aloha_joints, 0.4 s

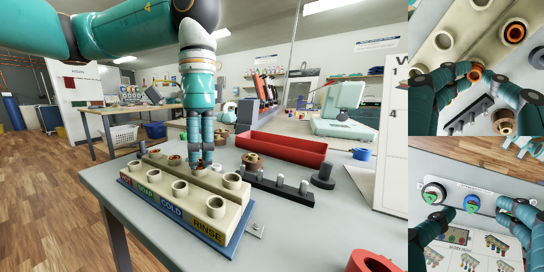R joints 103 89 -66 116 115 -101 -68, 361 -292 242, 1 0 -100, -52 86 0, 49, tips 0 -34 146, 12 33 147, -12 33 147. L joints 67 80 -52 133 -86 90 122, 330 251 73, 0 -1 -100, 59 81 0, 10, tips 0 15 145, 12 -13 146, -12 -12 147. Torso joints 483. Base. Camera 172 68 186, 66 70 -28, 73 -68 0
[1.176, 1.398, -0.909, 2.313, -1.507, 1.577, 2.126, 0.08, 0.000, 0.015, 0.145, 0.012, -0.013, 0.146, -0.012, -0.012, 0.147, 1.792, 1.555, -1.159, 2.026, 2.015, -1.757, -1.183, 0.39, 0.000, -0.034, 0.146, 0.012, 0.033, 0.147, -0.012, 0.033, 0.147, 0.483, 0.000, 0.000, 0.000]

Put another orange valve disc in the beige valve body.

[1.176, 1.398, -0.909, 2.314, -1.508, 1.577, 2.126, 0.15, 0.000, 0.019, 0.146, 0.012, -0.018, 0.147, -0.012, -0.017, 0.147, 1.792, 1.556, -1.159, 2.026, 2.016, -1.757, -1.183, 0.40, 0.000, -0.035, 0.146, 0.012, 0.033, 0.147, -0.012, 0.033, 0.147, 0.483, 0.000, 0.000, 0.000]
